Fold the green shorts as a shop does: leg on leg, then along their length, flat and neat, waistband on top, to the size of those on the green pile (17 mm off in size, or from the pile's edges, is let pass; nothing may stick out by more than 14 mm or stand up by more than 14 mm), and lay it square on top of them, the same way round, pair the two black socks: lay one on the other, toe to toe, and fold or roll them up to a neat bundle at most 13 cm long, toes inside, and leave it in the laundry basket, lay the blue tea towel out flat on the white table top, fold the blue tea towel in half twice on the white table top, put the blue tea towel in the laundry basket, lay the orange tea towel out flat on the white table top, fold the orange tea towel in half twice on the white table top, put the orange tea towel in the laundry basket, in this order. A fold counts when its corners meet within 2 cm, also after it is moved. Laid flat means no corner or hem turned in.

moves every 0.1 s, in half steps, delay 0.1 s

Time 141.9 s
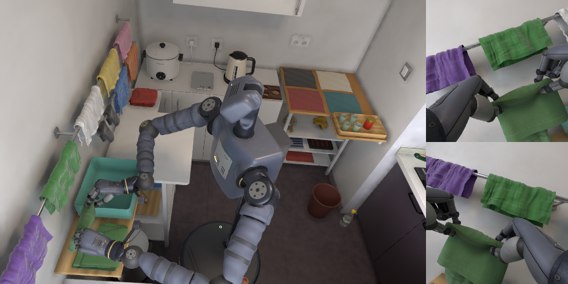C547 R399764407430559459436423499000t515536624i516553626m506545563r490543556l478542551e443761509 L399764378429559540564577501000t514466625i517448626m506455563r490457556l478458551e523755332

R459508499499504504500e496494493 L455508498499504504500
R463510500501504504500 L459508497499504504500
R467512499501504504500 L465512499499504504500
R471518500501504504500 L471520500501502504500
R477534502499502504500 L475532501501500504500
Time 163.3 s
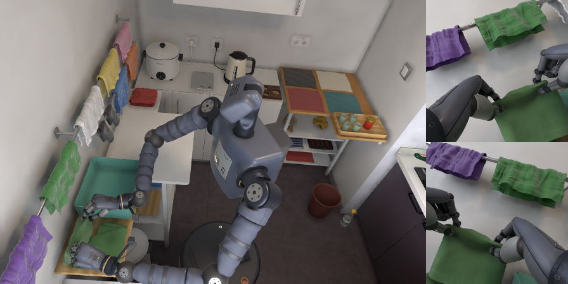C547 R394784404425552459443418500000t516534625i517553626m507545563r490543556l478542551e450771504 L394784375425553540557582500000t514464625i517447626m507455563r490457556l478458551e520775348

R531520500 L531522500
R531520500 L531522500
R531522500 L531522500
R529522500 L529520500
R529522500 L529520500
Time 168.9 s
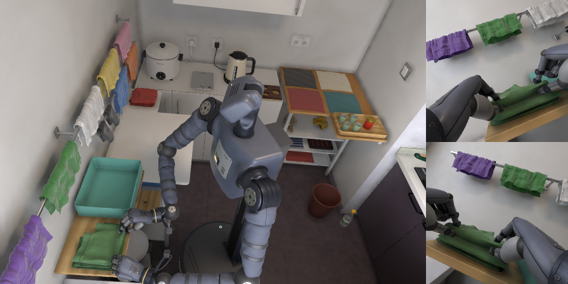C547 R425808404426554460441419501000t516534625i517553626m507545563r490543556l478542551e464786501 L425809375426554541559581500000t514464625i517447626m507455563r490457556l478458551e551788351

L498494499t502492496i501507496m500501505r499500503l500500502
L496494499t501514500i499483500m500499507r500503505l501503505
L496494499t501522500i499475500m500501509r500502505l501504506
L496494499t501524500i499472499l501502506
L498494501t500513499i499485499m500501504r500500502
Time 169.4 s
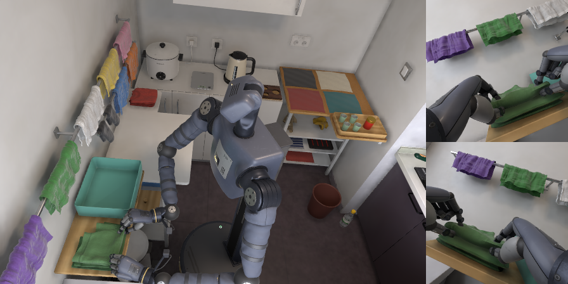C547 R425808404426554460441419501000t516534625i517553626m507545563r490543556l478542551e464786501 L424808375426554541559581500015t515474625i516434626m507455570r490459561l479461556e551788351

L498496501t500506499i500496499r500500502
L498496501i500501500r500500502
L498496501t500503500i500502500r500500502
L498496501r500500502
L496494501t500501500
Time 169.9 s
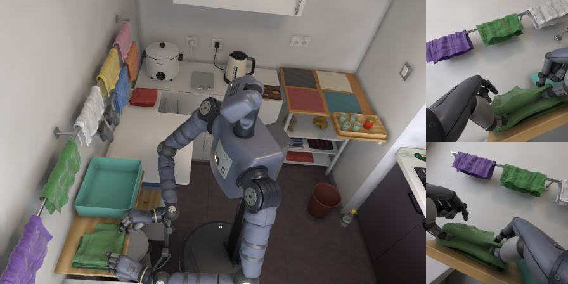C547 R425808404426554460441419501000t516534625i517553626m507545563r490543556l478542551e464786501 L424806375426554541559581500034t515487624i515420625m507457574r490459564l479461559e550787350

L496494501t500500501r500500501
L498494499t500498500
L498494499t500498500
L496494501t500498500
L496494501
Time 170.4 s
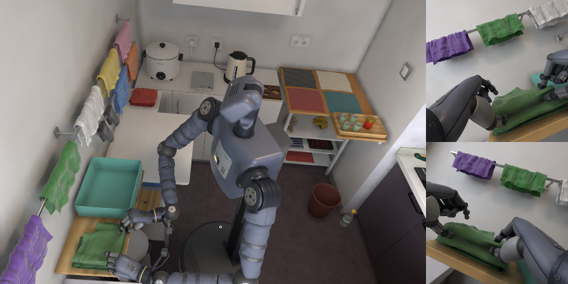C547 R425808404426554460441419501000t516534625i517553626m507545563r490543556l478542551e464786501 L423805375426554541559581500033t515487624i515421625m507457574r490459566l479461559e549787350

L496494501
L498494499
hold
hold
hold
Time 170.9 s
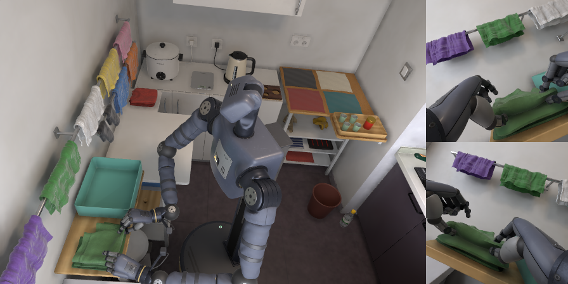C547 R425808404426554460441419501000t516534625i517553626m507545563r490543556l478542551e464786501 L422804375426554541559581500033t515486624i515421625m507457574r490459566l479461559e548786349

L506500502
L512500501
L521500500
L527502499
L531504500
L532504498
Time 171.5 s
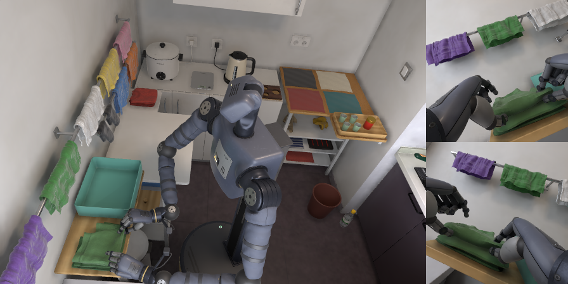C547 R425808404426554460441419501000t516534625i517553626m507545563r490543556l478542551e464786501 L425804375426554541559581499033t515486624i515421625m507457574r490459566l479461559e552787349

L530502498
L527500499
L525490501
L519482499
L513478499
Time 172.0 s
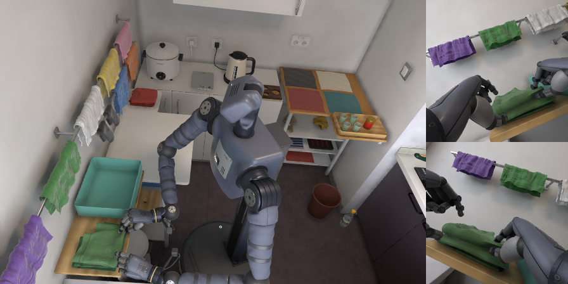C547 R425808404426554460441419501000t516534625i517553626m507545563r490543556l478542551e464786501 L433804375426554541559581500032t515486624i515421625m507457574r490459566l479461559e560786348

L508482500
L504490501
hold
hold
hold
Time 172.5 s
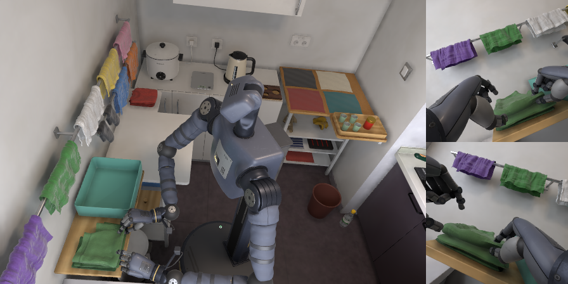C547 R425808404426554460441419501000t516534625i517553626m507545563r490543556l478542551e464786501 L435800375426554541559581500032t515486624i515421625m507457574r490459566l479461559e562784346

Lt504498501i500496500m500500501
Lt530482498i501483499m499501515r500501507l500500502
Lt550460486i505456488m497471545r498493532l500501513
Lt548441468i507447477m497419544r494453553l492479540
Lt518434456i509458476m499399513r490409533l483436537
Lt489446462i507480484m501425485r494406497l478420510
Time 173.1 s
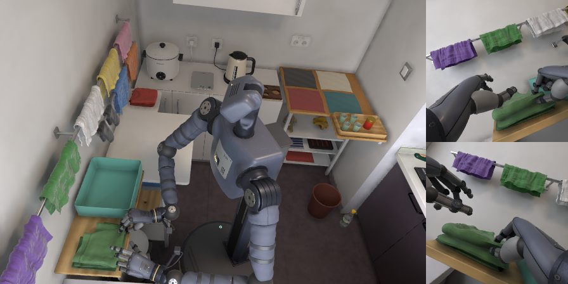C547 R425808404426554460441419501000t516534625i517553626m507545563r490543556l478542551e464786501 L435800375426554541559581500036t571438604i521370610m503404627r485435615l477453591e562784346

Lt488472478i505492492l487440486
Lt489487491i502497496m500489491r501480485
Lt494496498m500494495r501494494l502492492
L496502501499502498500t496498501m500495495
L487506501495502495500
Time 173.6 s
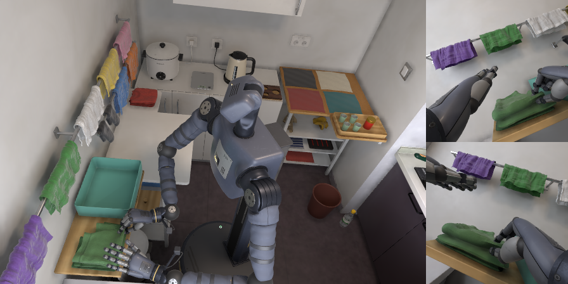C547 R425808404426554460441419501000t516534625i517553626m507545563r490543556l478542551e464786501 L435800375427554541559581499029t557396573i527357597m504348604r482356598l460378586e562784346

L475510499491500489500
L465514501488502484500t501500500
L456516500484502481500t499499500
L452518499483502479500
L452518501483502479500t501500500
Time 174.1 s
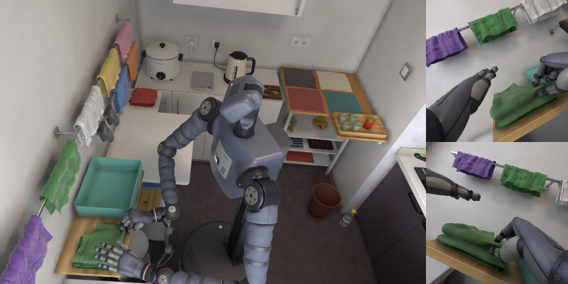C547 R425808404426554460441419501000t516534625i517553626m507545563r490543556l478542551e464786501 L427804375435567536569572490030t557396574i527357597m504346602r482355597l460377585e552777339

L452520501483502479500t499500500
L454520502483500481500
L453520504480500484500
L455520506479500486500
L457518505481500486500
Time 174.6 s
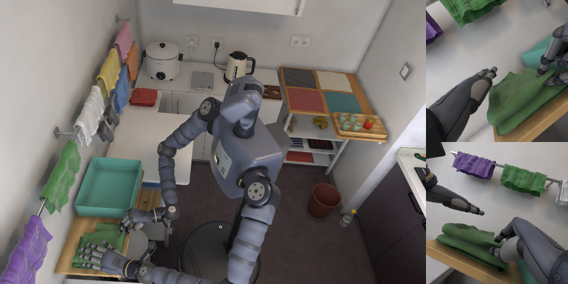C547 R425808404426554460441419501000t516534625i517553626m507545563r490543556l478542551e464786501 L414811375448582524580556479030t556396574i527357597m504346602r482355597l460377585e531761331

L462516504484498489500
L470512504488498492500
L482508503491500493500
hold
hold
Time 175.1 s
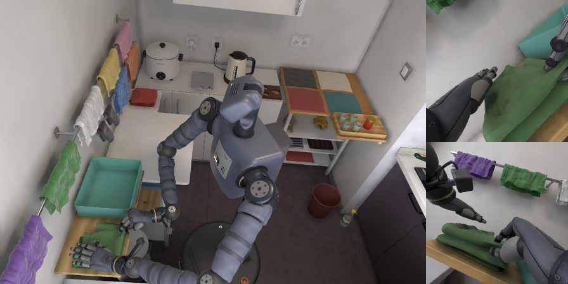C547 R425808404426554460441419501000t516534625i517553626m507545563r490543556l478542551e464786501 L407814375455588514584547474030t556396574i527357597m504346602r482355597l460377585e516750334

hold
hold
L500502500
L500506500
L500508500
L502510501
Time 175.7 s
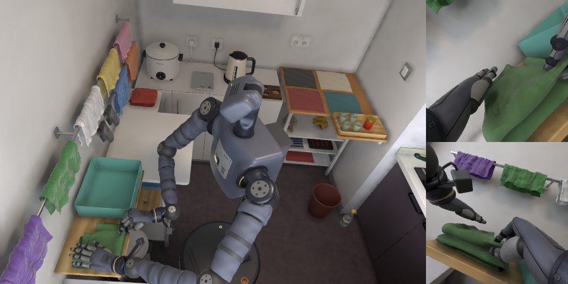C547 R425808404426554460441419501000t516534625i517553626m507545563r490543556l478542551e464786501 L407815375455588514584547474030t556396574i527357597m504346602r482355597l460377585e515750334

L502512501
L500512500
L499510502
L501510502
L502512501
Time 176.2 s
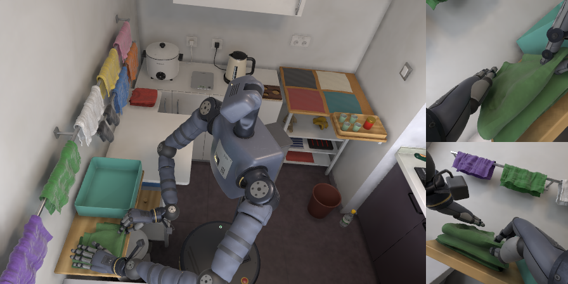C547 R425808404426554460441419501000t516534625i517553626m507545563r490543556l478542551e464786501 L407818375455588514584547474030t556396574i527357597m504346602r482355597l460377585e516753335

L500512500
L500512500
L500510500
L500510500
L500512500
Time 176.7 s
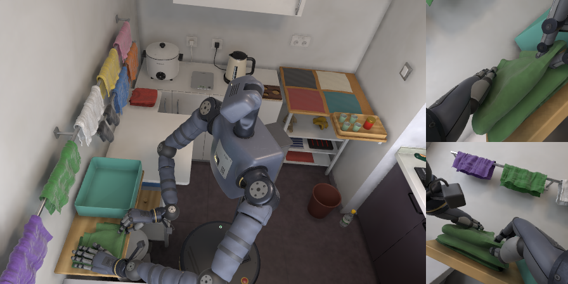C547 R425808404426554460441419501000t516534625i517553626m507545563r490543556l478542551e464786501 L407821375455588514584547474030t556396574i527357597m504346602r482355597l460377585e516756336

L502512501
L502510501
L500510500
L500512500
L499510502
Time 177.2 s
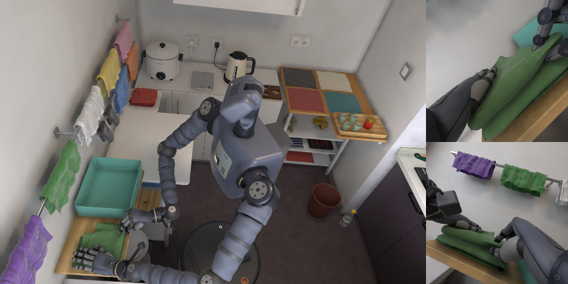C547 R425808404426554460441419501000t516534625i517553626m507545563r490543556l478542551e464786501 L407824375455588514584547474030t556396574i527357597m504346602r482355597l460377585e517759338

L500508500
hold
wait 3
L500502500
L500506500
L499508502
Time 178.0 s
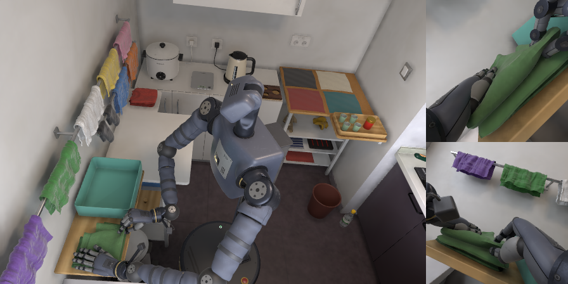C547 R425808404426554460441419501000t516534625i517553626m507545563r490543556l478542551e464786501 L407826375455588514584547474030t556396574i527357597m504346602r482355597l460377585e517761338

L500508500
L500508500t499500500
L500508500
L500510500t500500501
L500510500t500500501
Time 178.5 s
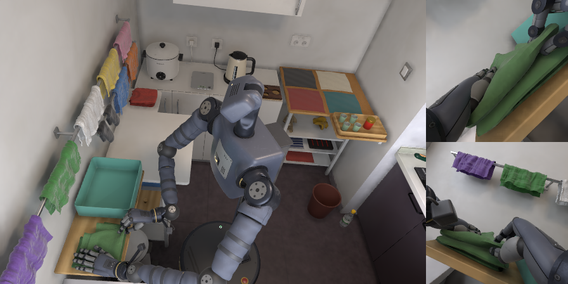C547 R426808404426554460441419501000t516534625i517553626m507545563r490543556l478542551e464786501 L407827375455588514584547474030t555396574i527356596m504346602r482355597l460377585e517762339

L500510500
L500510500
L500512500t500501501i500501501
hold
L500512500
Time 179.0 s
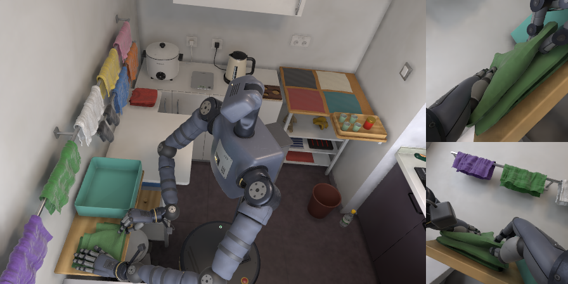C547 R426808404426554460441419501000t516534625i517553626m507545563r490543556l478542551e464786501 L407828375455588514584547474029t555396574i527356596m504346602r482355597l460377585e517763340

hold
Lt499501502
Lt498500502
Lt498500502r500500501
L501512498t497500501i500501502
L501514498
Rt503529488i505472486 Lr500500499
R498498499t501513495i502489495m500499504r500499502l500500501
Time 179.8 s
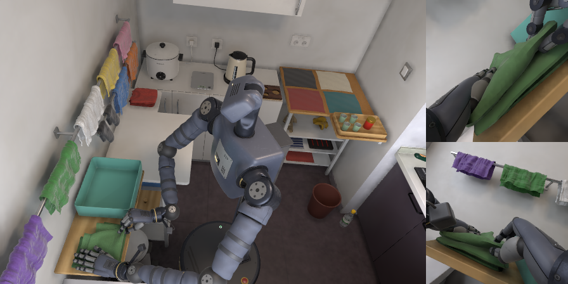C547 R426808404426554460441419501000t516534625i517553626m507545563r490543556l478542551e464786501 L407828375455588515584547474029t553395574i527356597m504346602r482354597l460377585e517763340

R496496501t500491499i499514500m500500507r500498506l501499503 Lt498500501i500501500r500499498
R496494501t499480500i498525500m500499509r500498509l501498505 L500512500r500499498
R496494501t499478500i498527499m500500506l500499504 Li500501500
R494496500t500485500i499517499m500500502r500499504 L500512500
R494496498t500494499i500505499m500499503l500500502 L501514498r499498496
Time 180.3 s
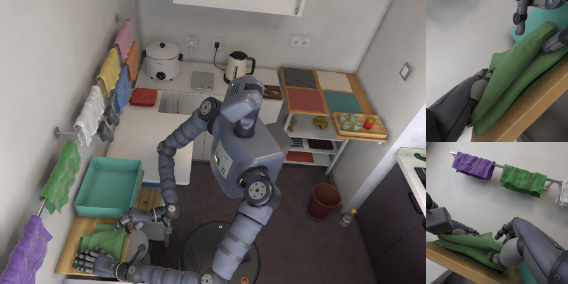C547 R425807404426554460441419500026t515519625i515575626m507544572r490541564l479540556e464785502 L407829375455588514584547474029t551395574i526357596m504346602r483356599l460377585e517764340

R494496498t500497500i500499500 Lr499497495
R494496498l500500502 L500512500r500497494
R494496500 L500512500r500497494
R496496501l500500501 L500514500i501501502r500496493
R496496499t500501500 Lr499495491
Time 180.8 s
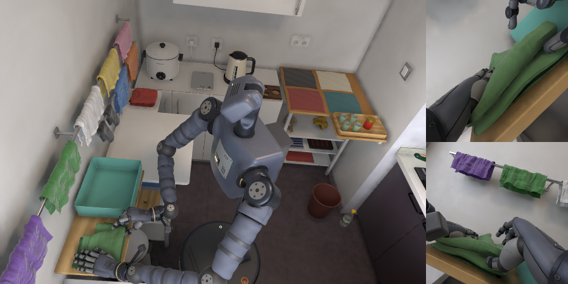C547 R424806404426554460441419500033t515513624i515579625m507543574r490540566l478540558e463785502 L407829375455588514584547474029t551395574i526357596m504346602r482355598l460377585e517764341

R494496498l501499501 Lr499495490
R494496498 L501514498r499495490
R494496498t500501500 Lr500500498
R494496498 L500514500r500502504
R494496500 Lr501504507
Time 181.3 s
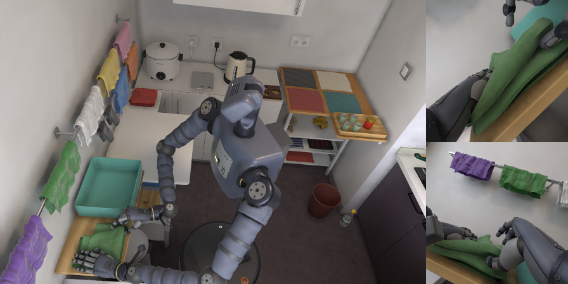C547 R423804404426554460441419500033t515513624i515579625m507543574r490540566l479539560e463784502 L407829375455588515584547474029t551395574i527356597m504346601r481349587l460377585e517764341

R496496501 Lt499500502
R496498499 L501516498r501504505
R496500499 Lt500501501
Lt500501501r500502503
hold
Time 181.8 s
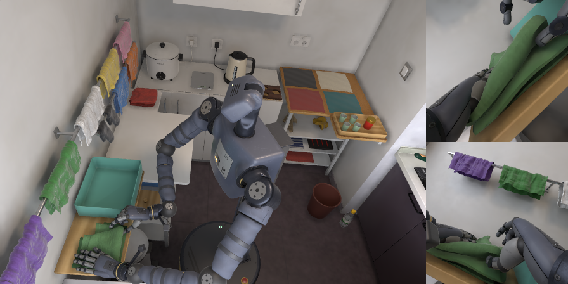C547 R422803404426554460441419500033t515514624i515579625m507543574r490540566l479539560e462784502 L407829375455588515584547474028t551395574i527356597m504346601r482354596l460377585e517765341

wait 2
Lr500501501
R496502499
R494502498
Lt499501502
hold
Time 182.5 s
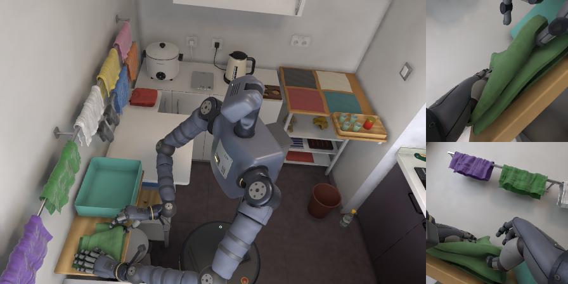C547 R422803404426554460441419501033t515514624i515579625m507543574r490540566l479539560e462784502 L407830375455588515584547474029t552395574i527356597m504346601r482355597l460377585e517765341

hold
R505502497 Lt500501501i500502502
R511502497
R518502497
R524502496e504504495 Lt499500501i500501501
R528504497 Lt498500501r501500501
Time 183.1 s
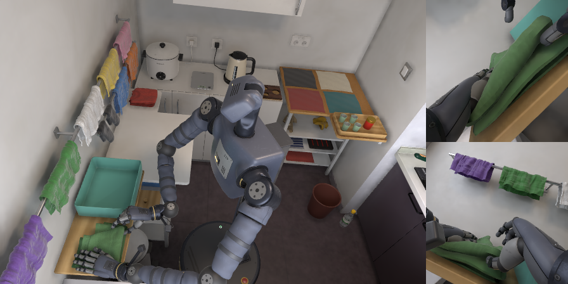C547 R425804404426554460441419501033t515514624i515579625m507543574r490540566l479539560e463785502 L407830375455588515584547474029t551395574i527357597m504346601r482355597l460377585e517765341

R528506497 Lt499500501
R528506497
R528504497 Lr500500499
R527500499 Lt500501501i500501501
R525494501 Lr500499498
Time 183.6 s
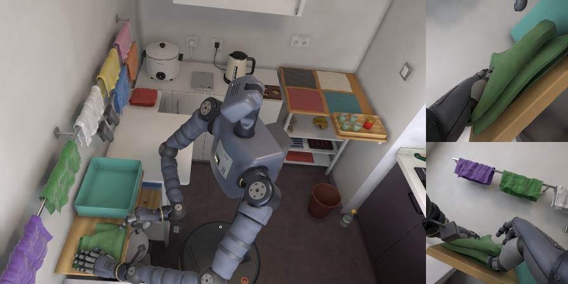C547 R433804404426554460441419500032t515514624i515579625m507543574r490540566l479539560e466787501 L407830375455588515584547474028t551395574i527357597m504346601r483355598l460377585e517765341

R522486502 Lr500499498
R520484501 Lt499500501
R516484502e498498499 Lt498500501
R510488503 Lr499498496
R502494501 Lt499501501r499497495
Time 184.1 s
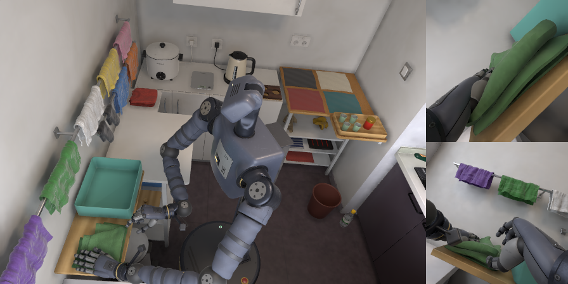C547 R439801404426554460441419500032t515514624i515579625m507543574r490540566l479539560e467788501 L407829375455588515584547474029t551395574i527357597m504346601r483356599l460377585e517765341

Lt499500501r499497495
Lr500498495
Lt498500502r500497494
Lt500501502r500497493
Lr500500501
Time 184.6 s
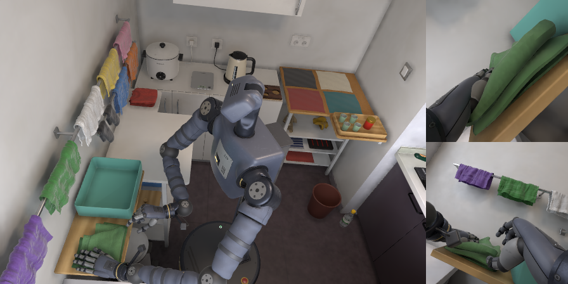C547 R440800405426554460441419501032t515514624i515579625m507543574r490540566l479539560e467788501 L407830375455588515584547474028t550394574i526357597m504346601r482353594l460377585e517765341

Lr500502504
R498500499 L501512498r500502504
R505500504 L501502498r500502503
R515500512 L501486498t500501501
R527500522 L500468500498500501500i501501501
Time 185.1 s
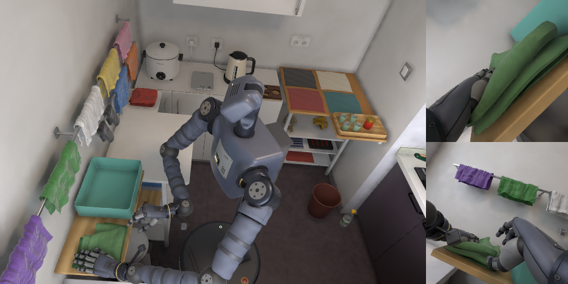C547 R441800405426554460441419500032t515514624i515579625m507543574r490540566l479539560e467788501 L407829375456588514585547474029t551395575i526357597m504346601r482354596l460377585e517764341

R535498530 L498452501i501500501
R540496536e508504525 L499450502t501500500i500499500
R543498541e507504527 L501460504t503500499
R543500541e511506528 L500474516500498500500t503500499i499500499
R541502540 L498480531t503500499
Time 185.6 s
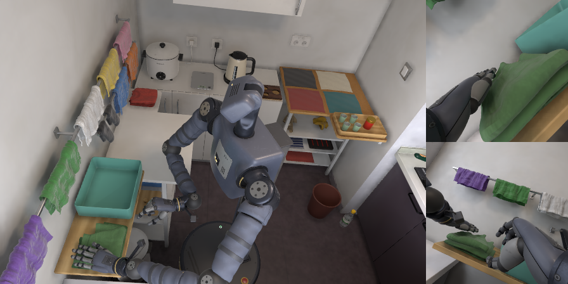C547 R451799414426554460441419500032t515514624i515579625m507543574r490540566l479539560e469789508 L407818376455588513584547474029t553396575i527357597m504346601r482355597l460377585e516755336

R538502542e525512536 L500488546i500500499
R534500543e534514541 L501492550i500501500
R529500539e529510537 L501500550i500501500
R524500534 L501508550i501497496
R518502526 L501514542
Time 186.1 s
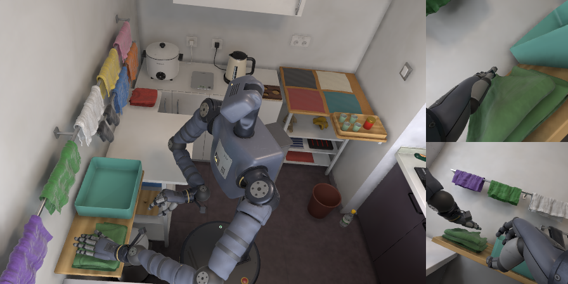C547 R460799425426554460441419500032t515514624i515579625m507543574r490540566l479539560e476792517 L407816388455588513584547474027t555396574i526362603m504346601r482355597l460377585e513754337

R510500517e515504521 L500510531
R506500508e515504514 L500506516
R503500503
Li500497496
hold
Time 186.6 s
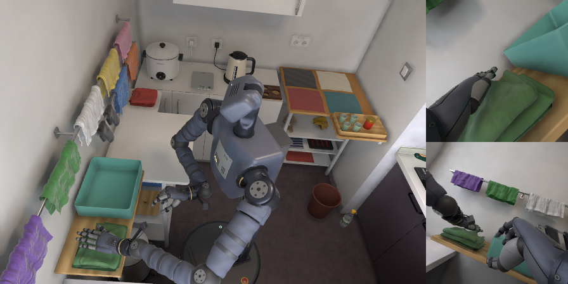C547 R462799428426554460441419500032t515514624i515579625m507543574r490540566l479539560e479793521 L407818393455588513584547474028t555396574i527360601m504346601r482355597l460377585e511757340

hold
hold
hold
R502498501
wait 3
L500502500
L500508500
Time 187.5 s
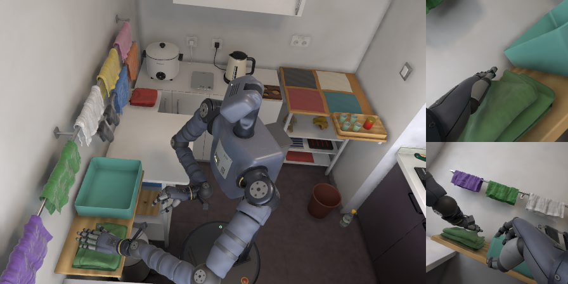C547 R462799428426554460441419500032t515514624i515579625m507543574r490540566l479539560e479793521 L407818393455588513584547474028t555396574i526360601m504346601r482355597l460377585e511757340

L499512502
L500512500
L500510500
L500510500
L500512500
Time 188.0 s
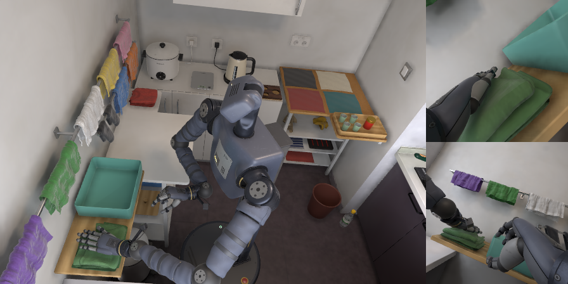C547 R462799428426554460441419500032t515514624i515579625m507543574r490540566l479539560e479793521 L407821393455588513584547474028t555396574i526360601m504346601r482355597l460377585e512759341

L500512500
L500512500
L500512500
L500512500
L499512502
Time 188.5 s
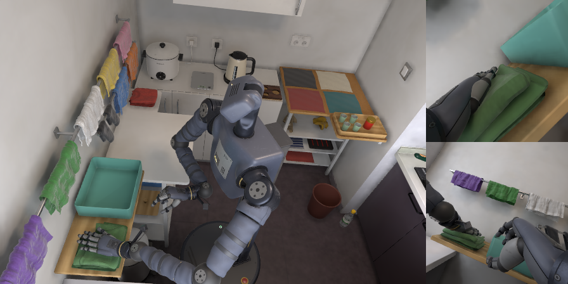C547 R462799428426554460441419500032t515514624i515579625m507543574r490540566l479539560e479793521 L407824393455588513584547474028t555396574i526360601m504346601r482355597l460377585e512762343

L502512501
L502512501
L500510500
L500508500
Lt501501500i500497495
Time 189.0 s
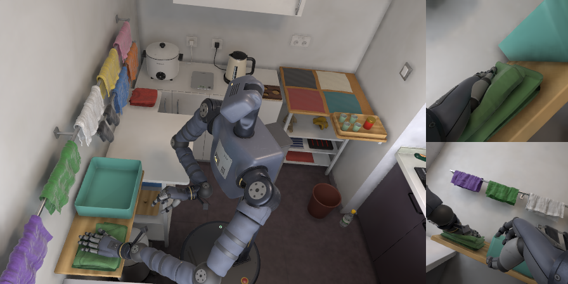C547 R462799428426554460441419500032t515514624i515579625m507543574r490540566l479539560e479793521 L407827394455588513584547474028t555396574i526359601m504346601r482355597l460377585e513764344

Li500500499
Li501496494
Li500499497
Lt501500501i501495491
L500506500i500498495
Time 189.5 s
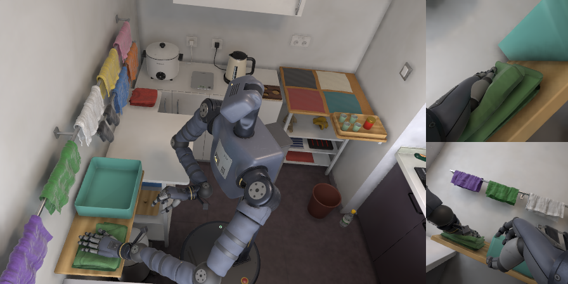C547 R462799428426554460441419500032t515514624i515579625m507543574r490540566l479539560e479793521 L407827393455588513584547474029t555396574i527359600m504346601r482355597l460377585e513765344

L500510500i500497494
L500510500i500500501
L501510498i500500502
L501510498
L500512500
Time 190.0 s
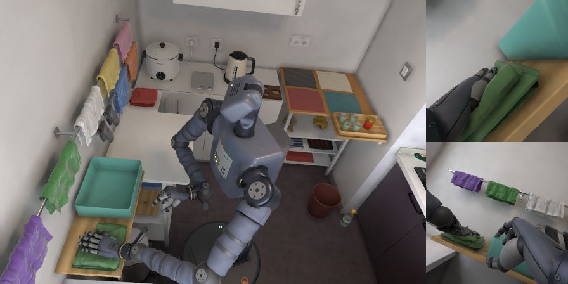C547 R462799428426554460441419500032t515514624i515579625m507543574r490540566l479539560e479793521 L407828393455588513584547474030t556396574i527356596m504346601r482355597l460377585e513766345

L500512500
hold
L501512498
L501514498
L501514498
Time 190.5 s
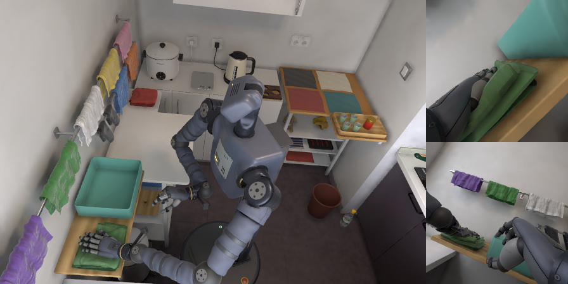C547 R462799428426554460441419500032t515514624i515579625m507543574r490540566l479539560e479793521 L407829394455588514584547474030t555396574i527356597m504346601r482355597l460377585e513766346

L501514498
L501514498m500501501
L501514498r501501500l500500501
L501516498
hold
Lt501501501l499500500
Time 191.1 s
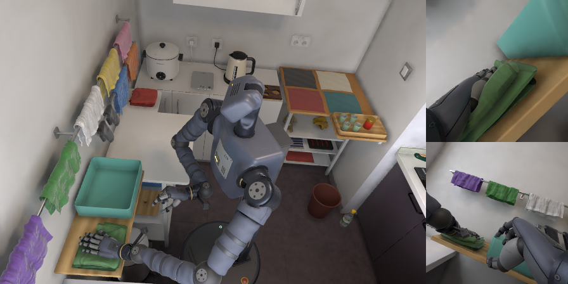C547 R462799429426554460441419501032t515514624i515579625m507543574r490540566l479539560e479793521 L407829394455588514584547474029t555396574i527356597m504347602r483356597l460376585e513767346

Lr500500501l499500499
hold
hold
Lt500501502l500500499
L498498499
L501490498r499500500l500499497
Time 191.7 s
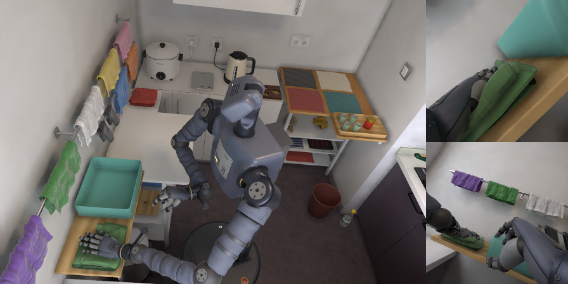C547 R462799429426554460441419501032t515514624i515579625m507543574r490540566l479539560e479793521 L407829394455588513584547474030t556396574i527356597m504347602r483355598l460378586e513767346

L499478498t502501501l499498496
L501456498t502501500l499498496
L501438496498500499500t500500499l500498497
L501434498499500498500t499499499
L500438494498500491500t499499499l500498498
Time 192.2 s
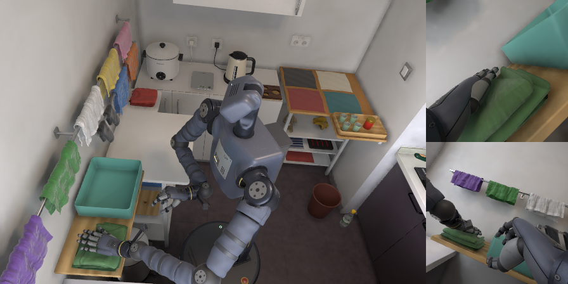C547 R462799428426554460441419500032t515514624i515579625m507543574r490540566l479539560e479793521 L407820393455588513585547474031t557397575i527356597m504347602r482355598l460378587e512759341

L501442488496498484500t499499499
L502444478495496482500e467388485
L507448469495496482500l500498498e474384489
L511450460495496480500
L514452450495496480500
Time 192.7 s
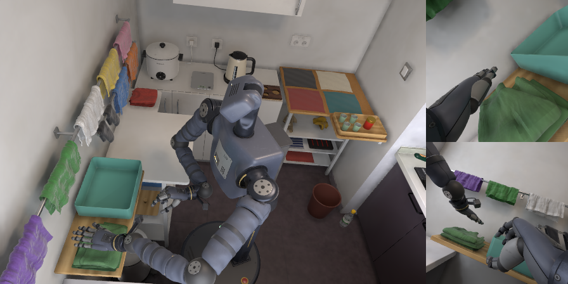C547 R462799428426554460441419500032t515514624i515579625m507543574r490540566l479539560e479793521 L408805388466594509590535475029t555396574i527356597m504347602r482355598l460377585e505734336

L515454444495496480500
L517458438495496480500
L516466442496496484500
L512476456497498489500
L510488470498500491500
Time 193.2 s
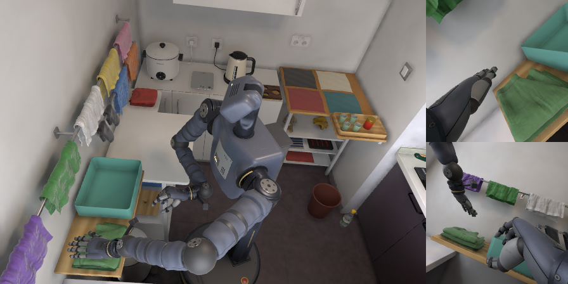C547 R462799428426554460441419501032t515514624i515579625m507543574r490540566l479539560e479793521 L413794373482598504596519477029t555396574i527356597m504347602r482355598l460376585e503705338

L505490474498498493500e496468515
L505492474498498493500e503484503
L507490473498498493500e509488496
L511488468498498493500e516496486
L511490468498498493500
